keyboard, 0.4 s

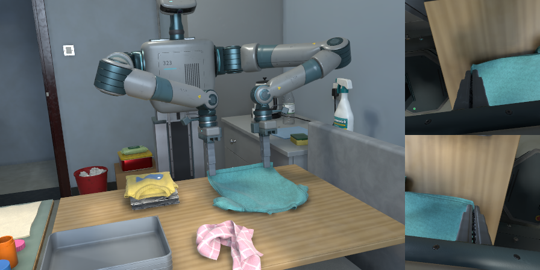R 10 437 1284, 3 99 -10, -25 11 96, 3. L 214 436 1341, 3 99 -10, 26 -11 -96, 3. Base. Camera 478, -1 23 97, 100 5 0

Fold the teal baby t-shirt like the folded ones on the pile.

R> a3 f4 w6 L> a2 f4 w6 x1
